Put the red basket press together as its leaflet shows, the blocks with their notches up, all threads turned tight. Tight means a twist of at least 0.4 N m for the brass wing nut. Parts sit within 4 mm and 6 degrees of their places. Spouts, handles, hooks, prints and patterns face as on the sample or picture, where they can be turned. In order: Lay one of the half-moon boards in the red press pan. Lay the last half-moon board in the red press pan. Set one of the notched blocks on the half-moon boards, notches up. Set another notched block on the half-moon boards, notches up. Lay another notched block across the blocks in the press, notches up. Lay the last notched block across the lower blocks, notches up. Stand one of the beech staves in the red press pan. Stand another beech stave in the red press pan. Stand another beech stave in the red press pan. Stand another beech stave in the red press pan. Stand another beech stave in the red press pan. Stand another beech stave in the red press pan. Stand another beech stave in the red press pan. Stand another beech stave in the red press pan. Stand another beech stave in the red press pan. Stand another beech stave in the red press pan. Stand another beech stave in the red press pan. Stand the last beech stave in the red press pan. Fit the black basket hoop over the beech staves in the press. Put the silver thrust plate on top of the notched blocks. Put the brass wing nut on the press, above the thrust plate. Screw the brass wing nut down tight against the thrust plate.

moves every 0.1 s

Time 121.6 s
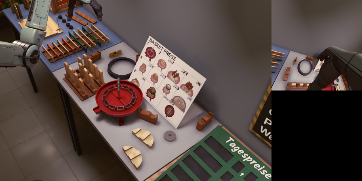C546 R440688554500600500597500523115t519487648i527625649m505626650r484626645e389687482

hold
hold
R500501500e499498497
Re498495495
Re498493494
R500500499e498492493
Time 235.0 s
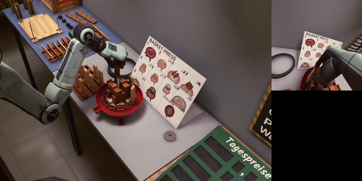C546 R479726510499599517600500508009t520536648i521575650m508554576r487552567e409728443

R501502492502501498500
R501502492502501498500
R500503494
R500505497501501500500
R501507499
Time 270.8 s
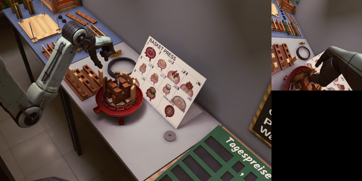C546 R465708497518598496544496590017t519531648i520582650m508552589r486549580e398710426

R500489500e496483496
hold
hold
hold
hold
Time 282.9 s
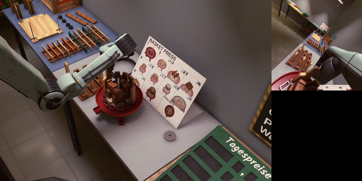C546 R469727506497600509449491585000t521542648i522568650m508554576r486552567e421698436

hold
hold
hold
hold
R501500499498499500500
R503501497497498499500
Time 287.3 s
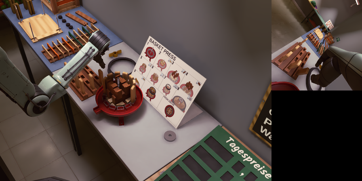C546 R457736524526595519443500582018t519530648i520582650m508552589r487548579e405703434

R495527506
R499516501502500499500
R500507500
hold
hold
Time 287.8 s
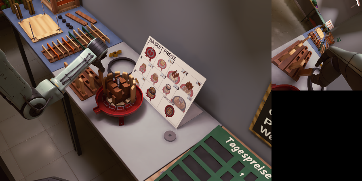C546 R456742525528594521443499582018t519530648i520582650m508552589r487548579e402704431

hold
hold
hold
hold
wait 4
R501501499
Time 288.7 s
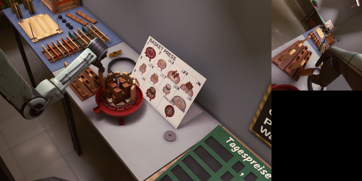C546 R456742525527594521443499582018t519530648i520582650m508552589r487548579e402704431

R501503499500499501500
R500509499
R500513500
R500512500
R500508500
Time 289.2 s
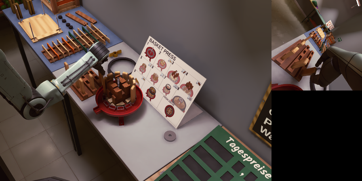C546 R456747525526594521442498581018t519530648i520582650m508552589r487548579e402704431

hold
R500501499
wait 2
Rt500501500i500498500
Rt500504500i500494500
hold
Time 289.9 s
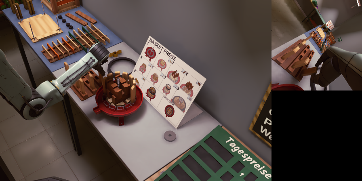C546 R456748525526594521442498581015t519531648i520580650m508552589r487548579e402704431

Rt500504500i501494500
Rt500503500i501494500
Rt500501500i500497499
Rt501505499i501494498m500500499r500500499
Rt501511497i502490496m500500496r500500496
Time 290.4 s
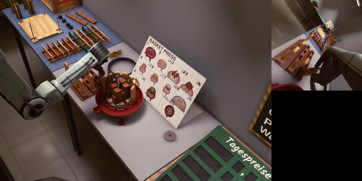C546 R456748525526594521442498581011t519533649i521575650m508552589r487548579e402704431

Rt501513497i502489497
R500496500t501513497i501488497m500500496r500500496
R500490500m500500496r500500497
R500477500m500500496r500500497
R500464499i502488496m500500496r500501497
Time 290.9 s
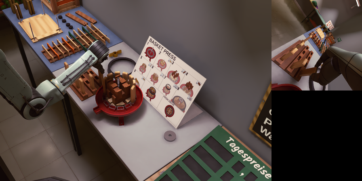C546 R456743525527594521442498581009t520535648i521574650m508552582r487548573e403704431

R499456493
R498452486m500500496r500501497
R497450477
R497451469m500501497r500501498
R497453465
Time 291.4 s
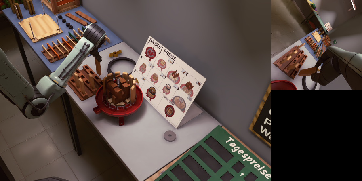C546 R455716515527594522442498581010t520535648i521574650m508553577r487550569e405704431

R499457464m500501499r500502499
R501468465
R504482465499501501500
R507499465
R509515465
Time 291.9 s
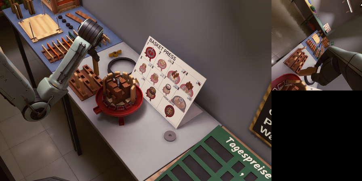C546 R456702495527594522443498582010t520535648i521574650m508554576r486552568e407704427

R511531466
R512542468
R512544471
R511540475
R508527484499501499500
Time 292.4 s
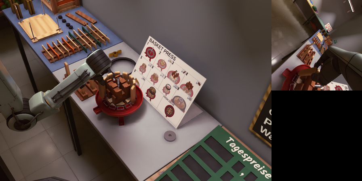C546 R462723479526594522443497582010t520535648i521574650m508554576r486552568e397706418

R504514493
R501505498
hold
hold
hold
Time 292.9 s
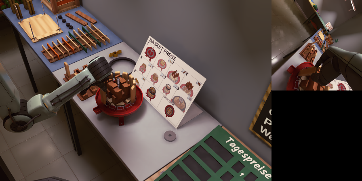C546 R463727477527594521443498582010t520535648i521574650m508554576r486552568e395706418

hold
R502500501
R504501503500501500500
R505502504
R506502505499501499500
R505503504499501499500
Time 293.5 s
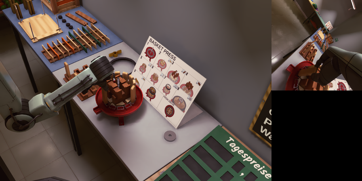C546 R466728478528594519444499583010t520535648i521574650m508554576r486552568e397706418

R502504502
R500506500
R500508500
R500510500
R500510500t502513497r500500499
